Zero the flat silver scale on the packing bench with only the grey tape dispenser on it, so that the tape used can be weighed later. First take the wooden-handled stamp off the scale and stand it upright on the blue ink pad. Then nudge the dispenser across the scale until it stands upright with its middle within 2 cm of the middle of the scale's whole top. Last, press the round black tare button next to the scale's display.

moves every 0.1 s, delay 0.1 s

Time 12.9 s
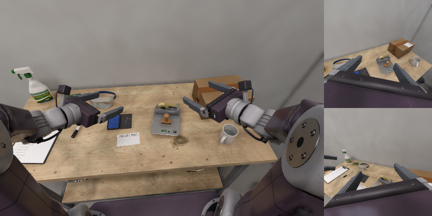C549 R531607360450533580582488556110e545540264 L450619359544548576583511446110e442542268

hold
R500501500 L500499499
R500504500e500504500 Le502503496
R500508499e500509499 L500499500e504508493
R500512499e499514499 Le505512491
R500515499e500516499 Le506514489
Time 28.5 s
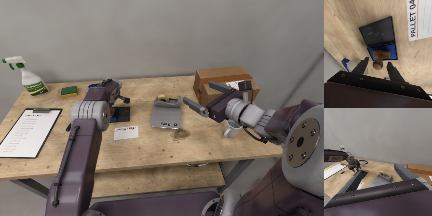C549 R531607360450533580582488556110e545540264 L424681405466588532458516411064e448597323

hold
R499502502498499501500 L501494498
R498505507495499502500 L502488497500500500508
R496510515490498504500 L504478496
R495515522486497505500 L506469494500500500531
R495521528483497504500 L507462493
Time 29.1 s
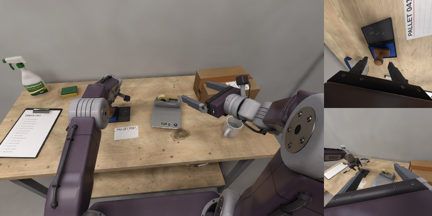C549 R530610365446539575581497559110e547541269 L425674404466588532458516411086e449593323

R494524531481498504500 L508460492500500500510
R494528534481501503500 L507460492
R494531537481503501500 L506463493
R494533539482505500500 L504471494
R494534541484507499500 L503481496
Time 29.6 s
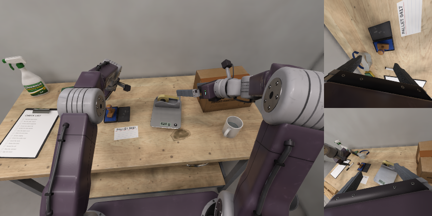C549 R527625383443559558580522556110e552547290 L429655400466588532458516411110e451579317

R493534543487508498500 L501491497
R491534543489510497500
R489533543491511497500
R487532543493512497460
R484532542496513498460
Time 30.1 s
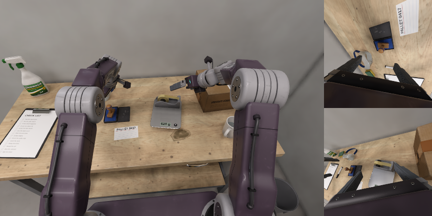C549 R523644405454573550588530537110e549562312 L429652399466588532458516411110e451576315

R482531541499514498460
R480532537501514499460
R479532532502512500460
R483529524502509501460
R489522517502507501470
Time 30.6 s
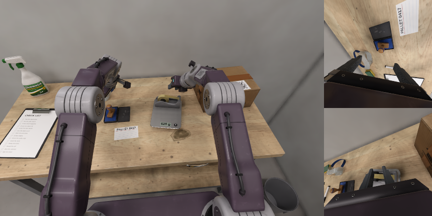C549 R513661425467575557594529516015e540583326 L429652399466588532458516411110e451576315

R495512509
R498505503
hold
hold
L500499499
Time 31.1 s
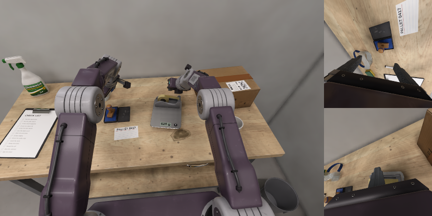C549 R511666429469574559595530512000e537591329 L429652399466588532458516411110e451576315

hold
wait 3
R501498497
hold
hold
hold
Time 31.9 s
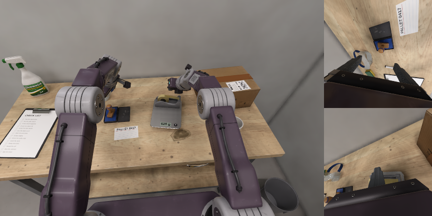C549 R511666428469574559595530512000e538590329 L429652399466588532458516411110e451576315

R500503501
R500508504
R501514508
R502519511
R502522510
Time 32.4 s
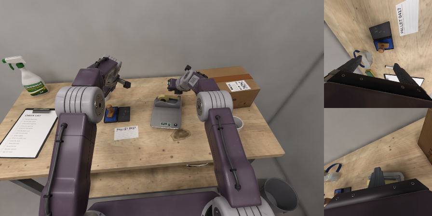C549 R511669431469574559595530512000e538596330 L429652399466588532458516411110e451576315

R501522507
R501519504
R500515500
R499509495
R499504491
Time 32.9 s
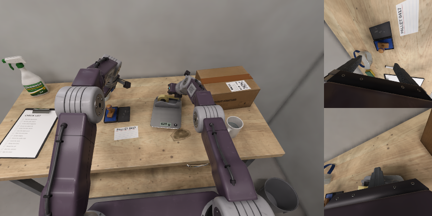C549 R512680434469574559595530512000e538613332 L429652399466588532458516411110e451576315

R499500487
R499500484
R498500482
R498501479
R497501477
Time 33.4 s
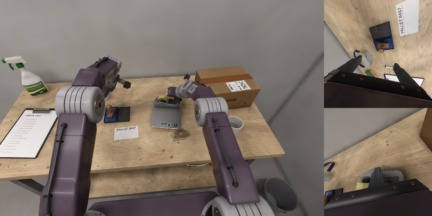C549 R511681429469574560595530512000e537602331 L429652399466588532458516411110e451576315

R497501478
R498501478
R498501479
R498501482
R498501485
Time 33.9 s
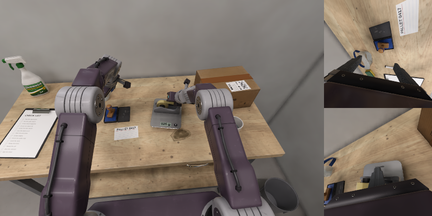C549 R510682420469574560595530512000e536591329 L429652399466588532458516411110e451576315

R499501490
R499501493
R499500496
hold
hold
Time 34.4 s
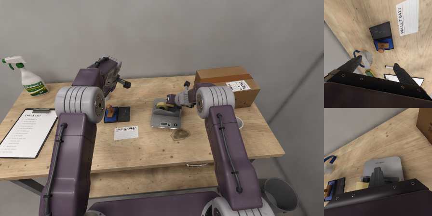C549 R510682416469574559595530512000e536588328 L429652399466588532458516411110e451576315

R499497500
R500491502
R500479502
R502470499501499499500
R503466487499495496500
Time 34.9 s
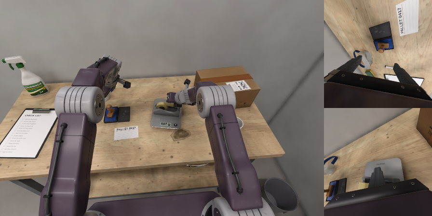C549 R510678417469574559595530512000e536586327 L429652399466588532458516411110e451576315

R505468473497490492500
R508478460496487489500
R510490451496485488500
R510505449496485488500
R509517451495485488500
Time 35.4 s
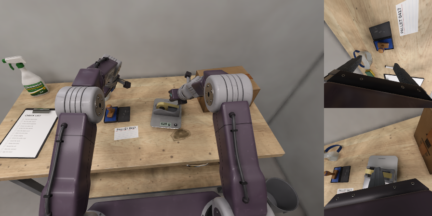C549 R513665403470581551595517528000e538569318 L429652399466588532458516411110e451577315

R507529458495485488500
R506536467495485489500
R504538478496488491500
R503533488497493494500
R501523494
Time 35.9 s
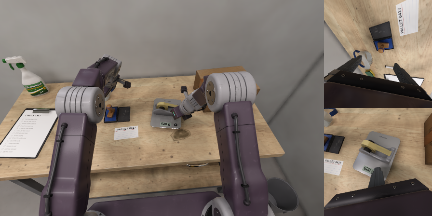C549 R517679385476589539586502550000e537569318 L429652400466588532458516411110e451577315

R501513496500499499500
R500505497
R500501498
hold
hold
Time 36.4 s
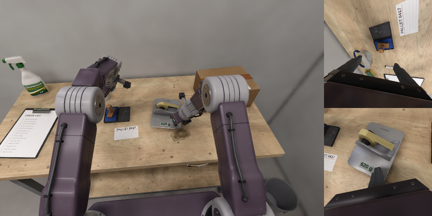C549 R517686384477590537585500553000e537573321 L429652399466588532458516411110e451576315

hold
hold
R500500499
hold
hold
R500499499
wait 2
R500501498
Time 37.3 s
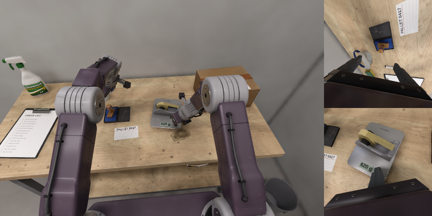C549 R517686384477590537585500553000e537573321 L429652399466588532458516411110e451577315

R499503498
R499505498
R500505499
R500504499
R500503499
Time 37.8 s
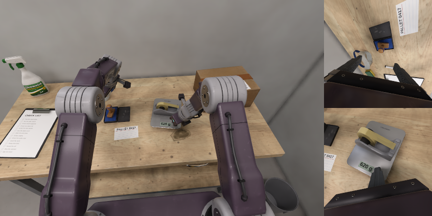C549 R516688384477590537585500553000e536574321 L429652399466588532458516411110e451577315

R500503499
R500504499
R500504499
R500500499
hold
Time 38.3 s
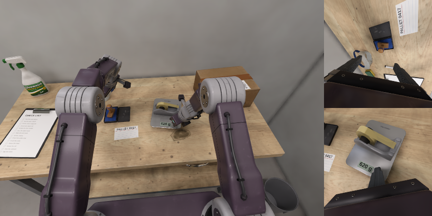C549 R516689384477590537585500553000e536575323 L429652400466588532458516411110e451577316

hold
hold
hold
hold
R500494499
R501487498500500500540
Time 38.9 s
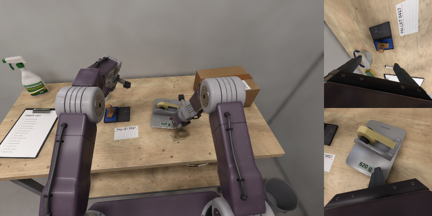C549 R516689384477590537585500553000e536575322 L429652400466588532458516411110e451577315

R502476497500500500540
R503466494500500500540
R505459490500500500540
R508455487500500500540
R509456486500500500538
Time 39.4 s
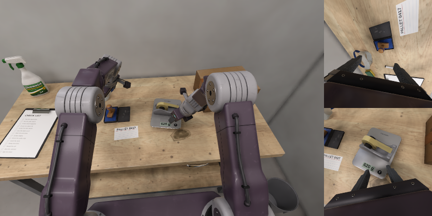C549 R518675382477590537585500553072e538565315 L429652399466588532458516411110e451577315

R509460486
R507470489
R504480493
R502490496
hold
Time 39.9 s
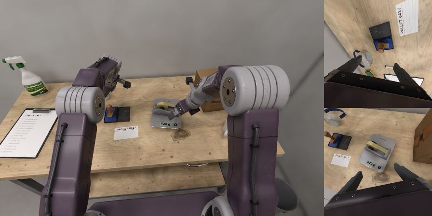C549 R521657377477590538585500553110e540554303 L429652400466588532458516411110e451577316

hold
hold
R500499499
hold
hold
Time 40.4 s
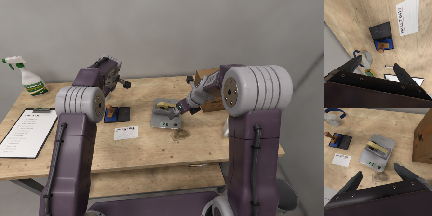C549 R521657377477590537585500553110e540554302 L429652400466588532458516411110e451577315

hold
hold
hold
hold
hold
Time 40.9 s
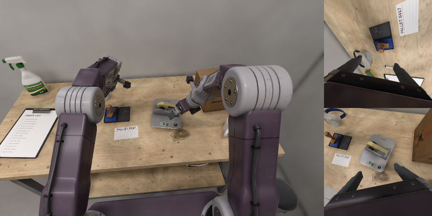C549 R521657377477590537585500553110e540554303 L429652400466588532458516411110e451577315

done
